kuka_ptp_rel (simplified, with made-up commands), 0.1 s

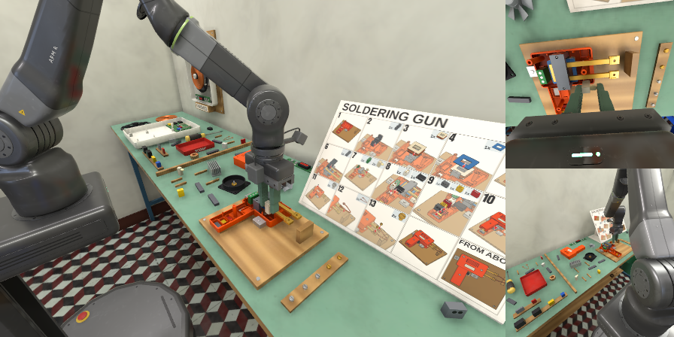R joints 35 51 80 0 49 -35, 469 -363 76, 0 0 -100, 1 -100 0, 26. Torso joints 487. Base. Camera 191 -701 402, 51 72 -47, 80 -60 -5

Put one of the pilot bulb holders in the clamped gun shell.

PTP_REL {A1 0.03, A2 0.94, A3 0.05, A4 0.00, A5 -0.99, A6 -0.04}
GRIP(19.8)
